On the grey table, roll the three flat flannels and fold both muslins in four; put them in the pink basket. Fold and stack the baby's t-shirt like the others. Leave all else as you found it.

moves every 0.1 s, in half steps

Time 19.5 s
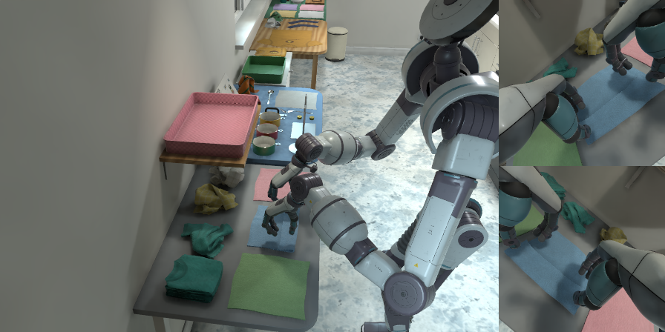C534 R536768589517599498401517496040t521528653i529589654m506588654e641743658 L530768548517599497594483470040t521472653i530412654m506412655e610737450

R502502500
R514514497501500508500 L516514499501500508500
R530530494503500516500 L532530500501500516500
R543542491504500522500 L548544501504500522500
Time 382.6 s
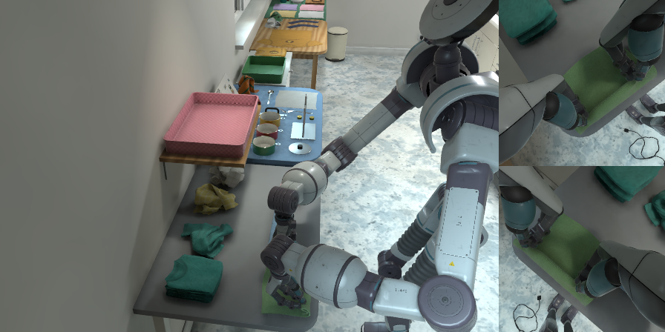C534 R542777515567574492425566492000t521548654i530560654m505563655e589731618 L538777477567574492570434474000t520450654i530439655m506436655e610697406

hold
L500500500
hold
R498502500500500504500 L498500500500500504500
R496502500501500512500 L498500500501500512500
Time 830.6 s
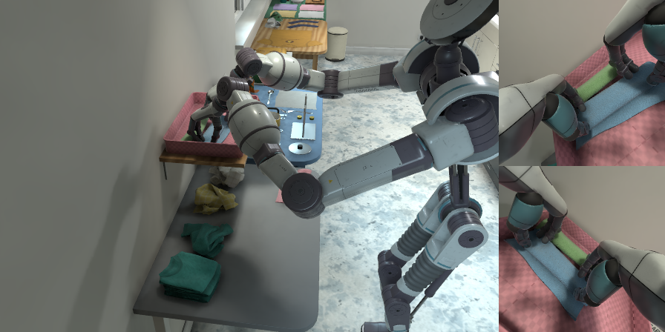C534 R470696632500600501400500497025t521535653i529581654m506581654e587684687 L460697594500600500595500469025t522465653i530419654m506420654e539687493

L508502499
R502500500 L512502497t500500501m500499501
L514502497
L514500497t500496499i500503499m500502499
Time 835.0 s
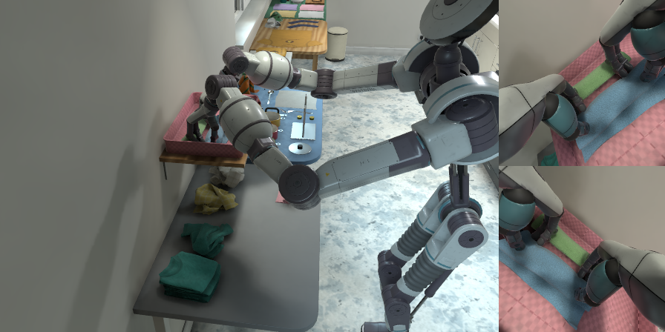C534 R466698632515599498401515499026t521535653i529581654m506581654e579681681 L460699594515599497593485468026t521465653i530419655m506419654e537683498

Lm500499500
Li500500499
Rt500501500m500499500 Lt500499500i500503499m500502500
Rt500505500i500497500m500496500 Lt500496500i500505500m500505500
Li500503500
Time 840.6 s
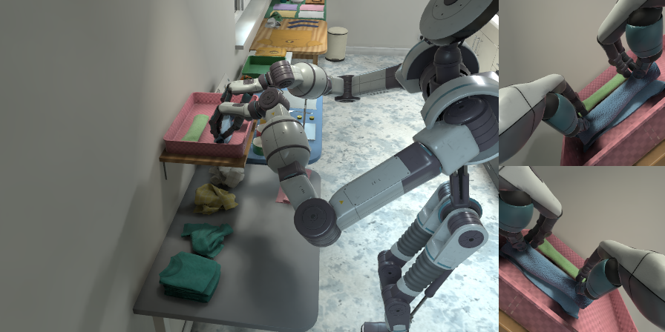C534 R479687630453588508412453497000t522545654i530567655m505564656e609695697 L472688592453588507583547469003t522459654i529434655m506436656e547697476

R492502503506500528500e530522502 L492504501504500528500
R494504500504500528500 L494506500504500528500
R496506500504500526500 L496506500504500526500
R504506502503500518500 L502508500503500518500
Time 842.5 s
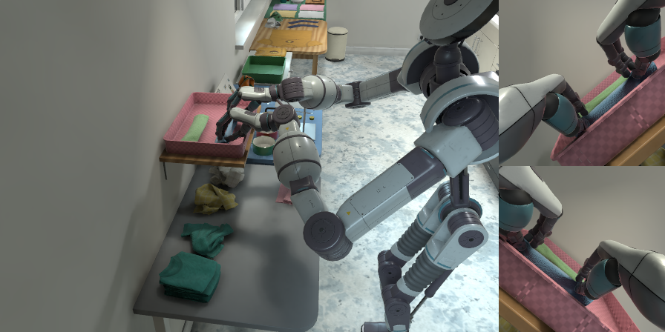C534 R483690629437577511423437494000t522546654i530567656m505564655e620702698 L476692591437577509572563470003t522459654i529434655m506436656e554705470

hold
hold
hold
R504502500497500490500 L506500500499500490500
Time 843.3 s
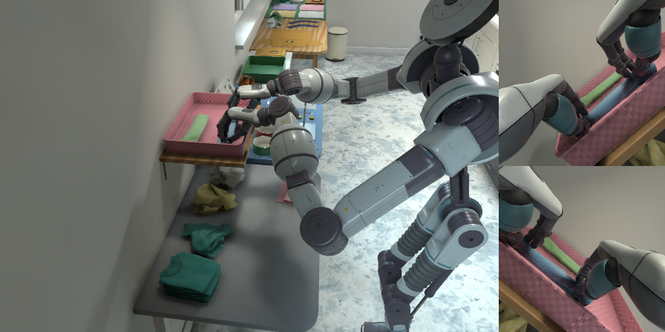C534 R485691629451587508413452496000t522546654i530567655m505563655e615697699 L479693591452587507582548469003t522459654i529434655m506436655e551702473

R510500499496500472500 L510502499496500472500e481478515
R510502497496500472500 L510502497496500472500e483480515
R510502497496500472500 L510502499496500472500
R508504499494500472500 L508504497496500472500
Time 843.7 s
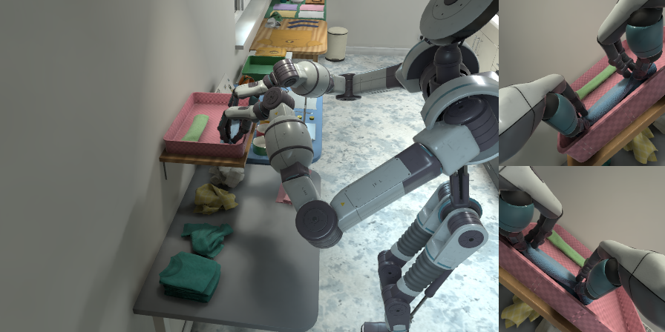C534 R488692628469595506405469497000t522545654i530567655m505563655e610693699 L482694590469595505590531468003t522459654i529434655m506437655e548699476

R508504499496500474500e472476498 L508504499496500474500
R508504499496500474500 L508502499496500474500
R506502500496500476500 L508504497496500476500
R504500500497500484500 L504502500497500484500
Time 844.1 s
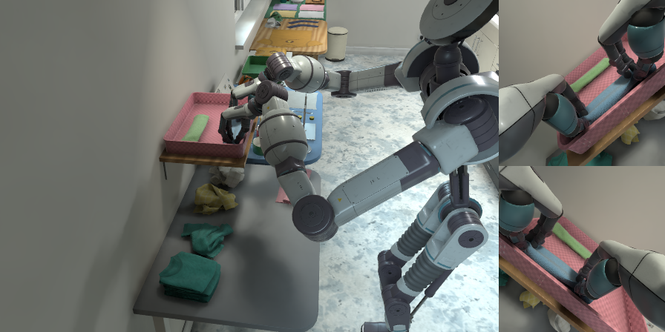C534 R490693628485599503401485498000t522545654i530567655m506563655e604689698 L484695590485599502593515467002t522459654i529434655m506437655e546696480

R502500500 L502500500
Lt500490498i500506498
hold
L500500500t500489497
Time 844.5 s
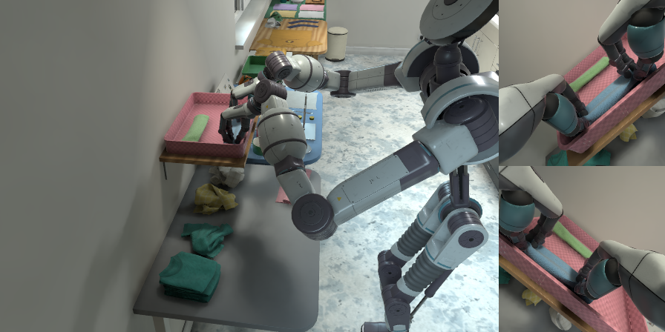C534 R490693628486599503401486498000t522545654i530567655m506563655e603688698 L484694590486599502594513467002t522458654i530434655m506437655e545696480

R498500500500500494500 L498502500500500494500i500507497
R498502500497500486500 L498502500497500486500t500489497
R496502500497500482500 L498500500497500484500
R498502500497500484500 L498502500497500484500t500488497i499508498
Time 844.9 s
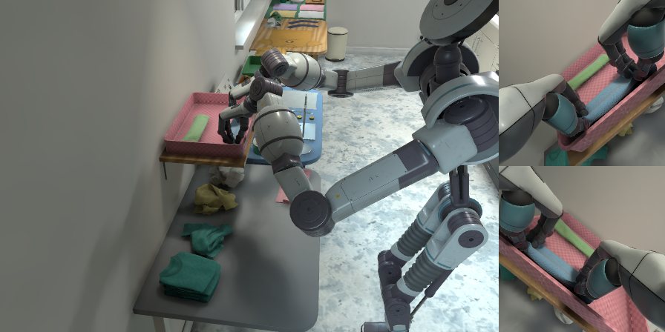C534 R490694628495600501400495498000t522545654i530567655m506563655e600687696 L484695590495600500594505467002t522458654i530434655m506437655e544695482

R500502500499500490500 L500504500
R502498500500500496500 L500500500500500496500
R502498500 Li500508497m500504498
hold
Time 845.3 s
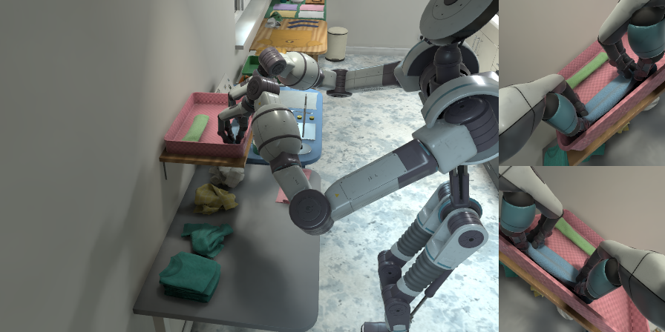C534 R491694628498600501400498498000t522545654i530567655m506563655e599687696 L484695590498600500594502467002t522458654i530435655m506437655e544694484

hold
Ri500493498m500497499 Li500507498
Rt500507497i500498498m500502499 Lt500492498i500502499m500498499
Rt500499499i500505499m500509500 Lt499498499i500494500m500491500
Rt499495499i500509499m501513500 Lt499502499i500486501m500487500
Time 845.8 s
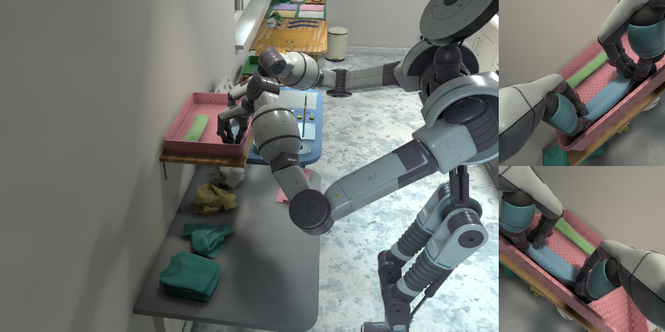C534 R491694628498600501400498498001t522546653i530569655m505566654e599687696 L484695590498600500594502467004t522458654i530432656m506433654e544694484

Rt499493500i500509500m501511500 Li500489500m500489500
Rt500495500m500506500 Li500495499m500494500
Rt500498500i500502500 Li500500499m500499500
Ri500499500
Rm500499500 Li500501500
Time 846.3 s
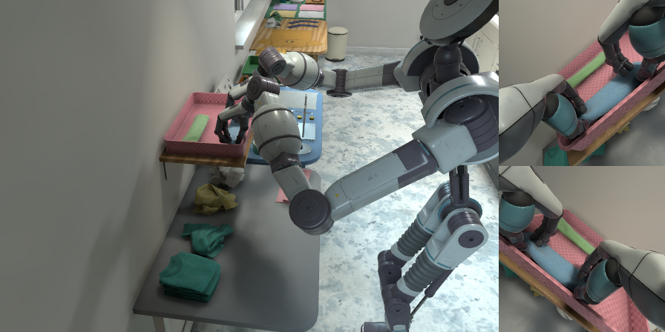C534 R491694628498600501400498498017t521539653i530576654m506577654e599687696 L484695590498600500594502467016t521460653i530423655m506424654e544694484

hold
hold
R500498500500500496500 L500498500500500494500
R500498500497500490500 L500496500497500490500
R498496500497500488500 L498496500497500488500
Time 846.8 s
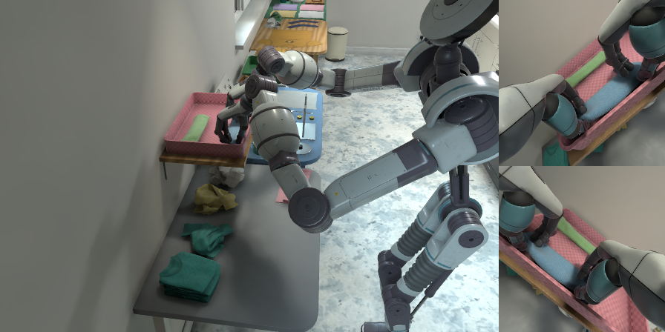C534 R491693628502600500400502498016t521539653i530576654m506576654e598686695 L485694590502600499594498467016t521460653i530424655m506424654e543694485

R498496500497500488500i500501500m500501500 L498496500497500488500t500501500i500499500m500499500
R498492500499500492500 L498492500499500492500
R500488500m500501500 L500488500500500496500
R500486500 L502488500
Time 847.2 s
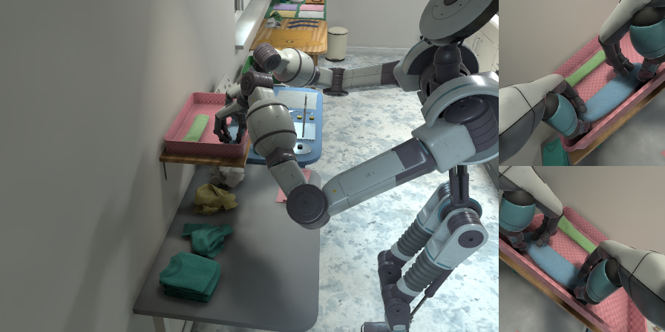C534 R491692628507600499400507498017t521539653i530577654m506577654e595685694 L484693589507600498594492467017t521461653i530423655m506423654e542692487

R500486500500500498500 L502486500
R500486500 L500484502500500498500
R500486500 L498486500
R500486500 L498486500
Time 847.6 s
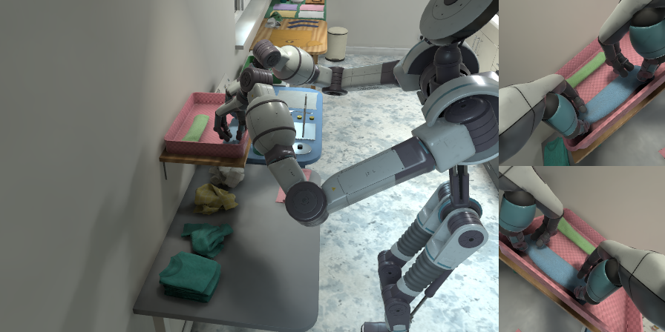C534 R491689628508600499400508498017t521539653i530577654m506577654e593683693 L485690590508600498594491467018t521461653i530423655m506423654e541690488

R498484500500500498500 L498484500
R494478500 L496478500e490482503
R490470501 L490472501e488476505
R486468503 L486468501
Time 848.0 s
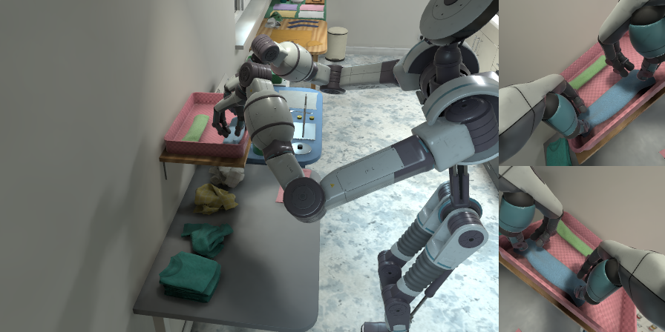C534 R490684628509600499400509498017t521539653i530577654m506577654e591681693 L483685590508600498594492467018t521461653i530423655m506423654e539687488

R486468503 L486466503
R486470503 L486468503
R488470501 L486470503
R492478501 L492480503
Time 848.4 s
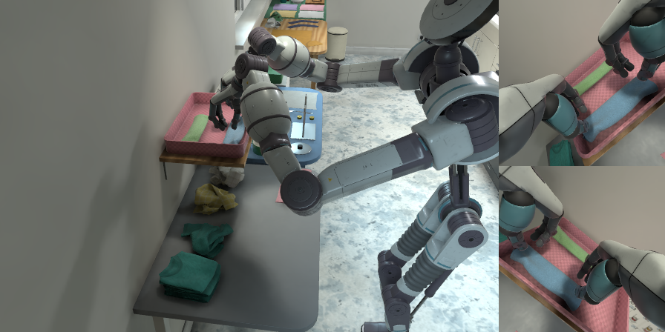C534 R487678629509600499400509498017t521539653i530577654m506577654e587678691 L480679590508600498594492467018t521461653i530423655m506423654e537683491

hold
L500502500
hold
hold
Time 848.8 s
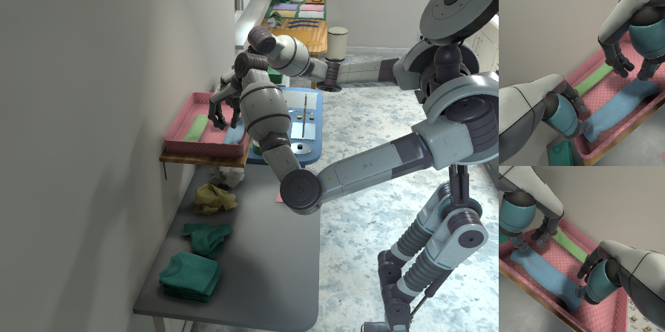C534 R487677629509600499400509498017t521539653i530577654m506577654e587677691 L480679590508600498594492467018t521461653i530423655m506423654e537682491

hold
R534496504500500506500t500496500i500504500m500504500 L536496506500500506500t500504500i500497500m500497500
R569490509501500512500t500493500i500506500m500506500 L571490509503498510500t500506500i500494500m500494500
R591488514503498516500t500494500 L593488514503498514500
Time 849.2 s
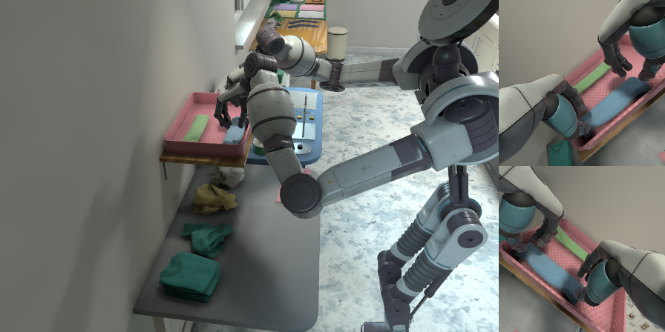C534 R494676630503600500400503498026t521534653i530581654m506582654e592678695 L488678591504600500595496468026t521465653i530419655m506419654e538684490

R593488516503498514500e576502555 L593486516501498516500e501498482
R587500516501498514500 L589496518501498514500e494482476
R579510517501498512500 L579508517501498512500e497486482
R573524519501500508500 L574522521501502508500e495486488
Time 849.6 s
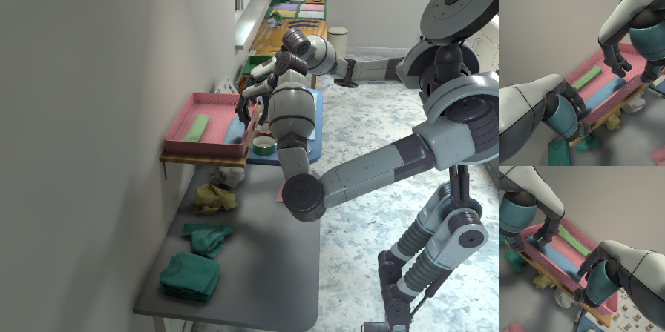C534 R512676633493600502400493497029t521533653i530583654m506583654e609679706 L506678595493600501595507469029t521467653i530417655m506417655e538684487

R572530525500504504500 L570532525500504504500e496490494
R570542529500506502500 L564540528500506502500e502508504
R566550530 L560550532500506502500e511528515
R560558530500504502500 L552556532500506502500e515534517
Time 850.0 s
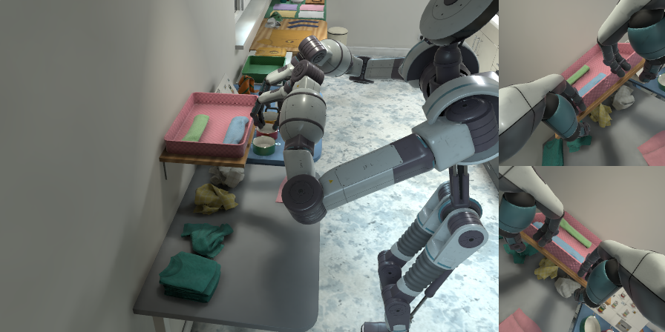C534 R526685639490600502400490500030t521533653i530583655m506583654e628679714 L519687601490600501593510466029t521467653i530417655m506417655e538685487

R552562530500504502500 L546564531e517536513
R542568529500506500500 L536568528500504500500e517538511
R534570526500506498500 L528572526500506498500e519538507
R526576522 L520576525500506498500e518538503
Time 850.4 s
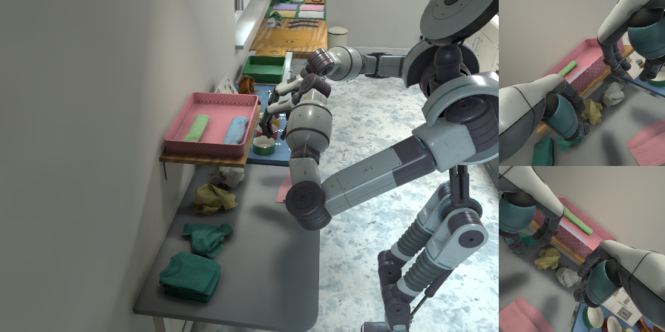C534 R534699644490599503401490504030t521533653i530583655m506583654e645675719 L526701606491600501592509462029t521467653i530417655m506417655e542693489

R520574523500504498500 L514576523500506498500
R518578525500506498500 L511578521500504498500
R518578525500506498500 L510578523500504498500
R518578523498504498500 L512578523500504498500e522532500
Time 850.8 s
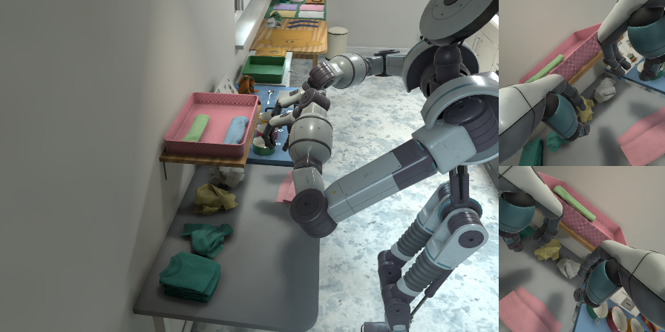C534 R538715649492600503401492507030t521533653i530583655m506583654e655673721 L528716611492600501591508459029t521467653i530417655m506417655e546700490

R515580521500504498500 L509580521500506498500e520530497
R515580519500506498500 L511582519e522532496
R517586517 L511586517500504498500e534548500
R517586517498504496500 L513586517500504496500e538550501
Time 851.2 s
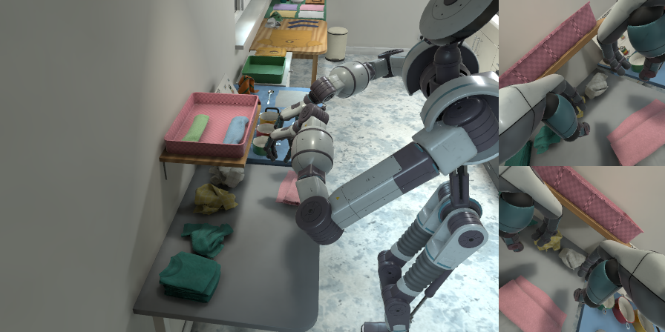C534 R541732653493600502401493510030t521533653i530583655m506583654e661674721 L530733615494600501590506456029t521467653i530417655m506417655e551707490

R521590515497504492500 L515590515499504492500e534544502
R519592513497504490500 L517592513499504492500e528536500
R519594511497502490500 L515594511497502490500e528532500
R519596511497502490500 L515596509497502490500e528530502
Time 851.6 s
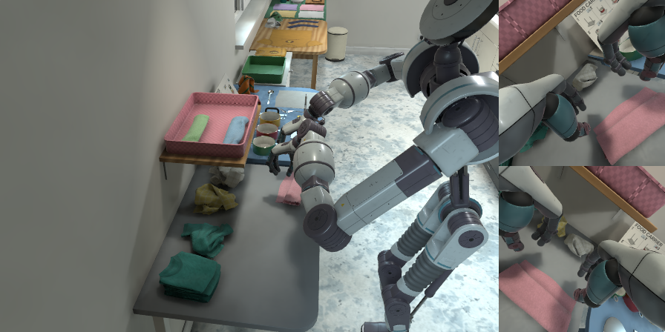C534 R545751655501600500401500512030t521533653i530583655m506583654e664678720 L534752618500600499589499455029t521467653i530417655m506417655e557715491

R521596511497502492500 L519598509497502490500e528530502
R523598508497502492500 L519598507499502492500e528532502
R521588509497502492500 L517588507499502492500e526528504
R512556505 L510558505e516516503
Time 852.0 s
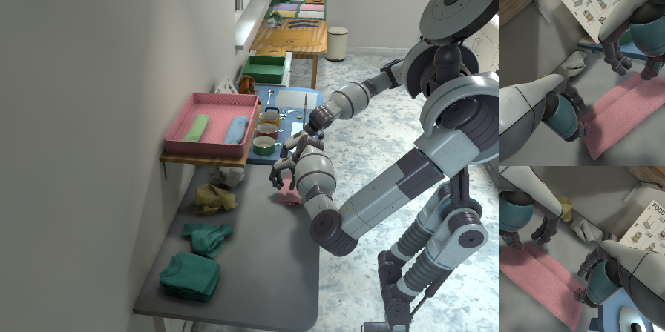C534 R550769657507600498401507514030t521533653i530583655m506583654e666684717 L538771619507600497588493453029t521467653i530417655m506417655e563721492

R504522502 Le506506502
hold
hold
R498510502498502494500t500501500 L498510500498500494500i500501500m500501500
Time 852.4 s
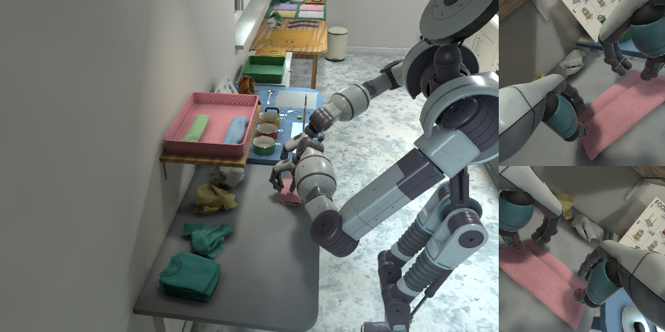C534 R550770657507600498401507514030t521533653i530583655m506583654e666685717 L538772619507600497588493453029t521467653i530417655m506417655e564722492

R494520502495502488500i500499500m500499500 L496520500495500488500
R492528503495500484500 L494526502495500484500
R492526503495500484500 L494522502497500486500
R496522500497500490500 L496518500497500490500
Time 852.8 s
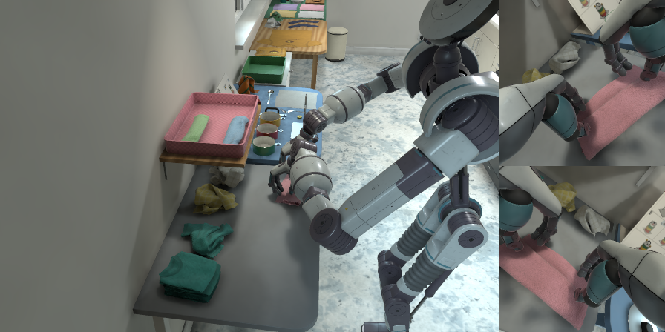C534 R549776657517598495403518514028t521534653i530582654m506582654e663689715 L537777620516598494587483454029t521467653i530418655m506418654e564722494

R500516500 L498516498
R502514500 L500514500
R502514500 L502516500
R500514500 L502516500
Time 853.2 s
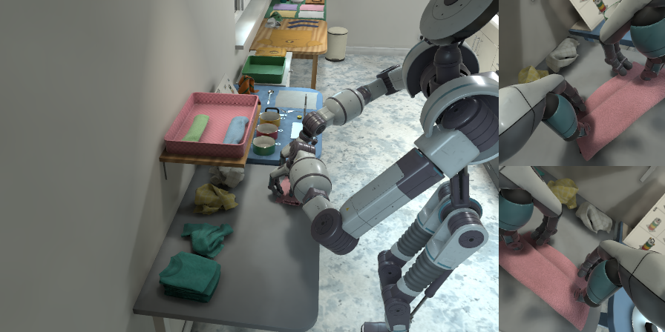C534 R550779657517598495403518514028t521534653i530582654m506582654e662691714 L537780620517598494587482454029t521467653i530418655m506418654e564723495

R498514500 L500514500
R498510500 L500508500
R500504500 Lt500499500
hold
